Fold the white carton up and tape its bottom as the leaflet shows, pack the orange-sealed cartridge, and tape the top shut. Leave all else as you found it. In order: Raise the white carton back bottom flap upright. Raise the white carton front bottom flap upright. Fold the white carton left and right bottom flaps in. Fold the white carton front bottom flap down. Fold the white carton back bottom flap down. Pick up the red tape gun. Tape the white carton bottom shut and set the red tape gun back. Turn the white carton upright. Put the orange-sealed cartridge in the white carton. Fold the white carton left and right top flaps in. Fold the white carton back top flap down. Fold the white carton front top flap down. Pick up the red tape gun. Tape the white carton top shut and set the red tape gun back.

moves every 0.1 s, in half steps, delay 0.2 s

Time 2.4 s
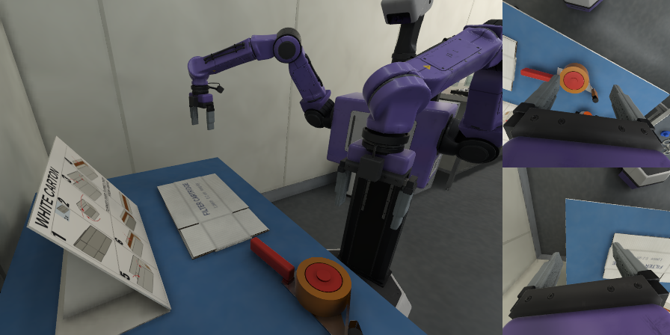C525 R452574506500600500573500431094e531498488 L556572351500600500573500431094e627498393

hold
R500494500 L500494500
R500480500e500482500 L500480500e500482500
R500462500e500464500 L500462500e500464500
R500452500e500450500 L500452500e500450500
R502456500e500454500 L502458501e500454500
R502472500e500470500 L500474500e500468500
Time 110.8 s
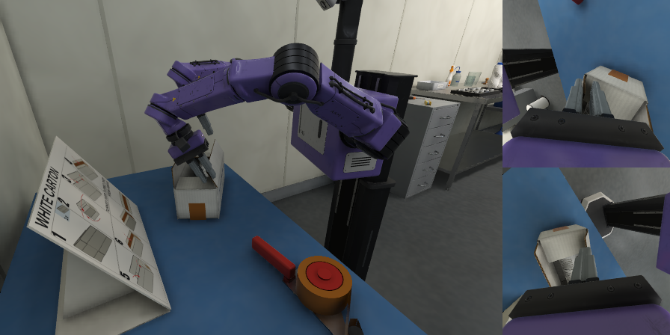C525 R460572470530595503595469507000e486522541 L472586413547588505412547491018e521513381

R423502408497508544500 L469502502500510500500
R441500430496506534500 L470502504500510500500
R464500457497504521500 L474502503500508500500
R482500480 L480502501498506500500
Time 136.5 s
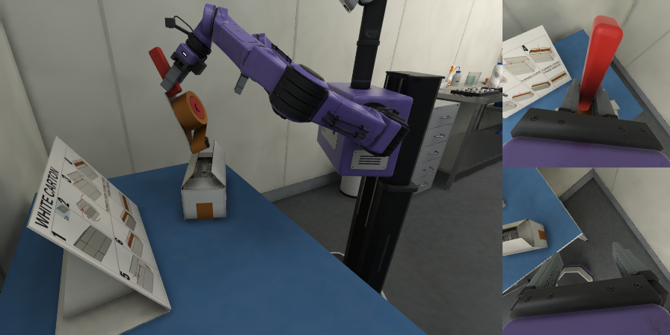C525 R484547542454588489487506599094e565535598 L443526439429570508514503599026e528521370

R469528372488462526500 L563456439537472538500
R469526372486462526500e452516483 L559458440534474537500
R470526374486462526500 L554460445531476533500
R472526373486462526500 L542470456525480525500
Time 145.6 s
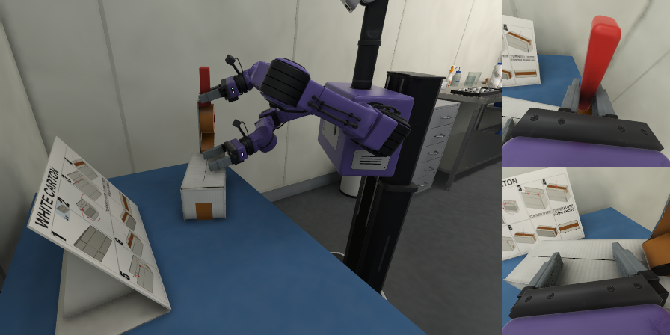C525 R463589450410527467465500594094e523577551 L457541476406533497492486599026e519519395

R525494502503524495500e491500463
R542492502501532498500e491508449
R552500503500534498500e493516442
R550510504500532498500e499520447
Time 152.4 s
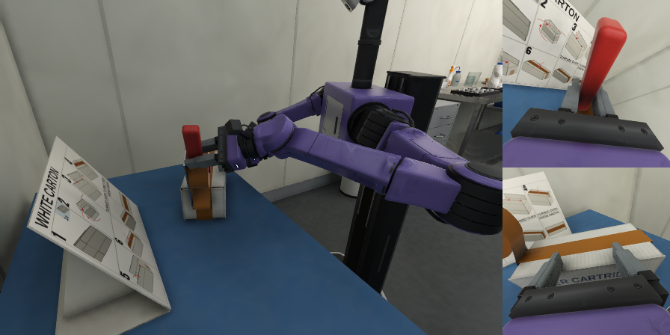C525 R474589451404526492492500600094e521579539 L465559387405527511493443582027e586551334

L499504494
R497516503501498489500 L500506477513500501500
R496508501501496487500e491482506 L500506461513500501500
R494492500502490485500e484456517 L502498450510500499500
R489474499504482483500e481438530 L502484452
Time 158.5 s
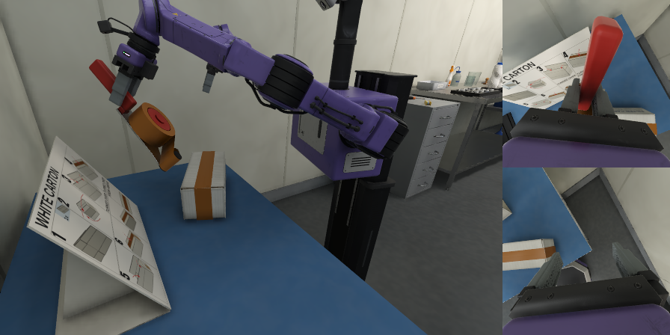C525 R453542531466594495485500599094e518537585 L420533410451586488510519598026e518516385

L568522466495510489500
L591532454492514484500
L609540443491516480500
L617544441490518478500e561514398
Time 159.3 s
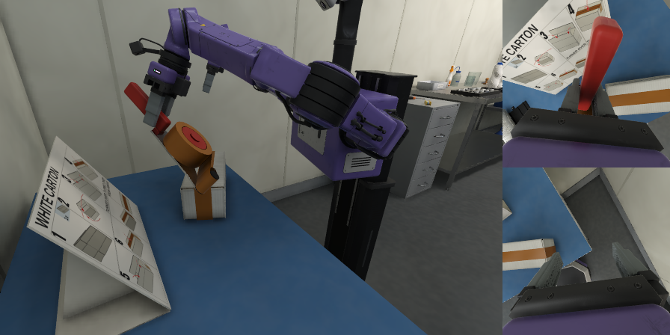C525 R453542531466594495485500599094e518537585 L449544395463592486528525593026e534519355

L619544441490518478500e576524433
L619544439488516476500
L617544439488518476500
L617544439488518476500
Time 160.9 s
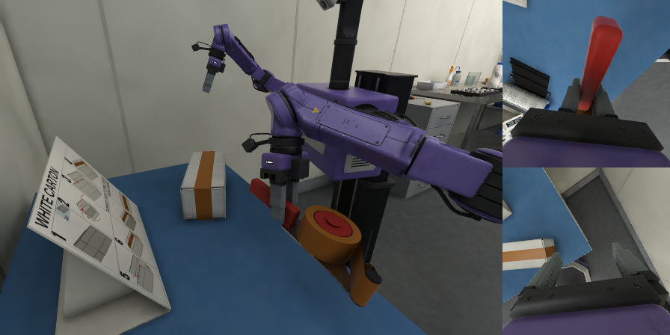C525 R453541531466594495485500599094e518537585 L519585358504596474573515567026e588544329

L508614500501506471500
L506598500500506477500
L504576501498504486500
L502558500498502492500e479514499
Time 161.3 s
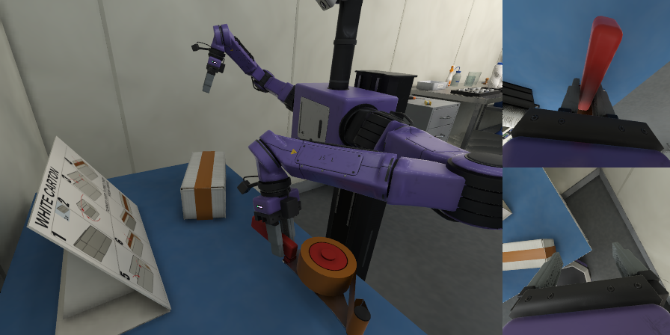C525 R453541531466594495485500599094e518537585 L520606358519595475577501564026e581545329

L500540500
L500530500
L500518500
L502512501498500499534
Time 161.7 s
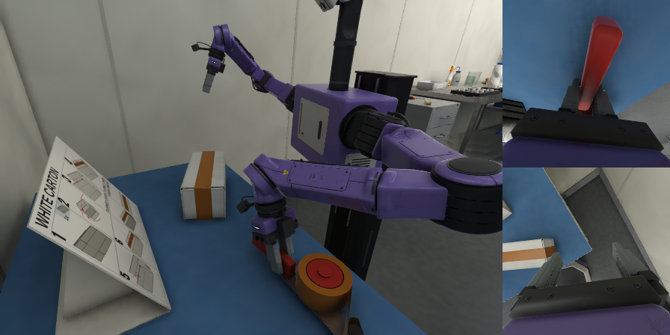C525 R453541531466594495485500599094e518538585 L520615358521594474578500563026e579547329

L500506502
hold
hold
hold
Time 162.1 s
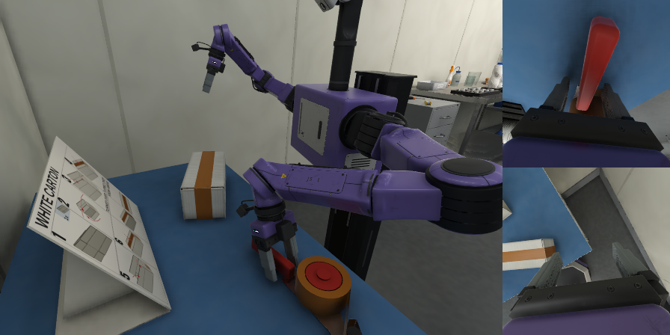C525 R453542531466594495485500599094e518538585 L521617358522594473578500563060e578547329

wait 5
L502500501
hold
hold
hold
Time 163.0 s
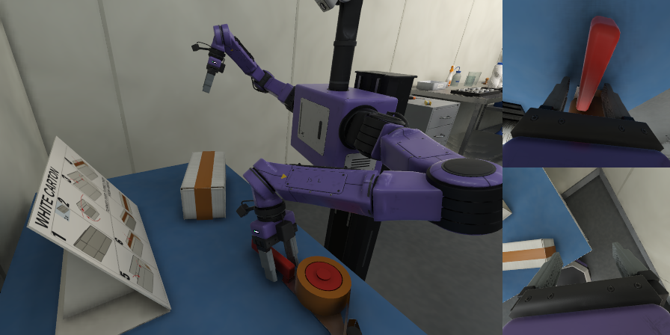C525 R453542531466594495485500599094e518538585 L521617358522594473578500563060e578548329

L500484500
L499466502
L497434505
L496410507
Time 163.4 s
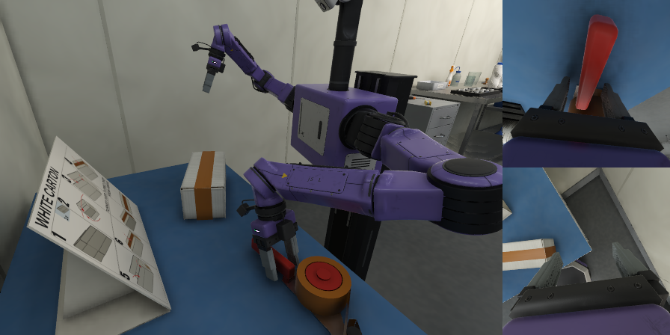C525 R453542531466594495485500599094e518538585 L521615359522594473578500563060e578547329

L486392512
L476388520500500500500
L460390531
L449396542e430440516
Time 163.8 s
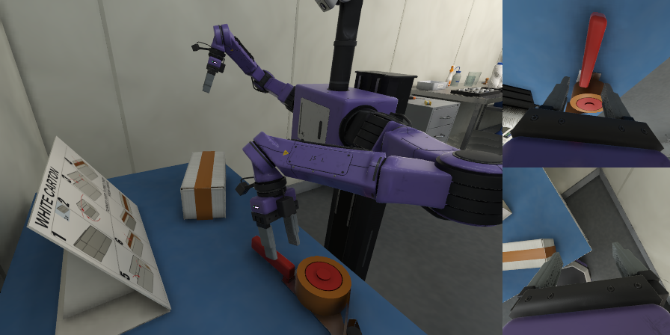C525 R453541531466594495485500599094e518538585 L519597361521594473578500563060e577542329

L438402549
L433406554
L431406555
L432406557
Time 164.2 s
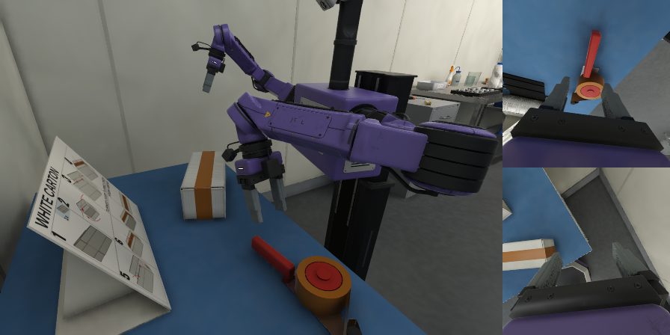C525 R453541531466594495485500599094e518537585 L509580368522594473578500563060e564531333

L432406557
L432408557
L433410552e448424571
L438418547
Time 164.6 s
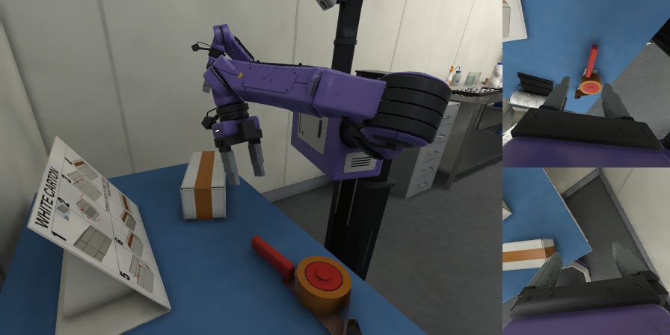C525 R453542531466594495485500599094e518537585 L497563378522594473578500563060e552517343

L452436537
L468454527
L483476515
hold
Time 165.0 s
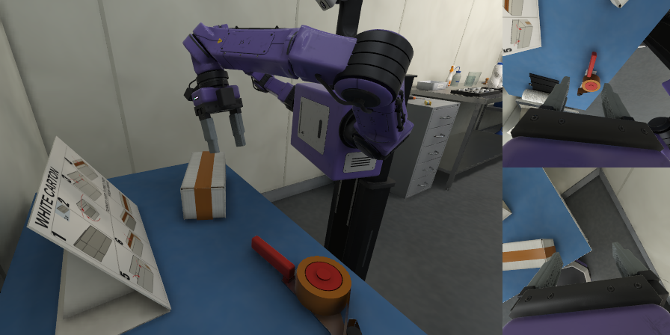C525 R453542531466594495485500599094e518537585 L487551386522594473578500563060e545507354

hold
hold
hold
hold
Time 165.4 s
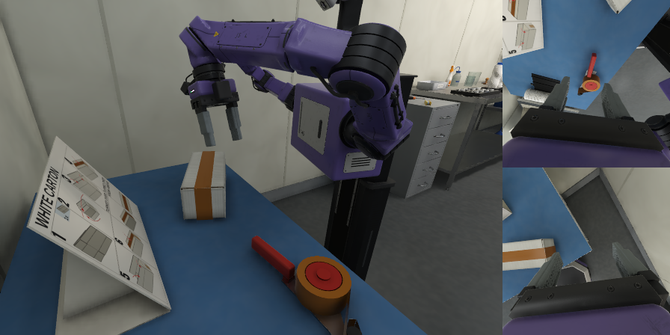C525 R453541531466594495485500599094e518537585 L487549386522594473578500563060e545506355

hold
hold
hold
hold
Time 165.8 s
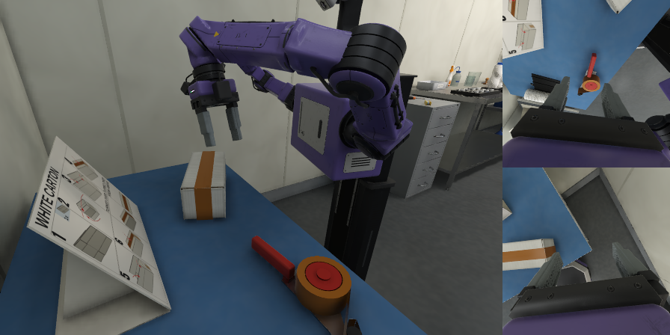C525 R453542531466594495485500599094e518537585 L487549386522594473578500563060e545506355

hold
hold
hold
hold
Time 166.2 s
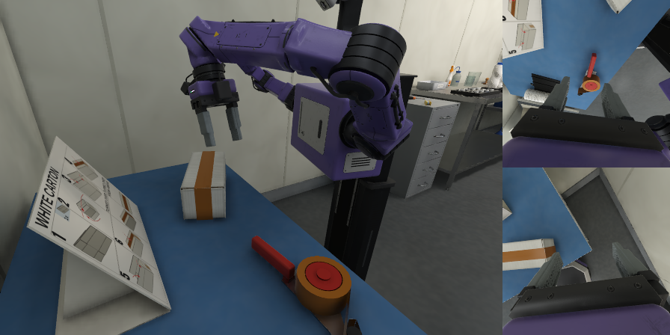C525 R453542531466594495485500599094e518537585 L487549386522594473578500563060e545506355

done
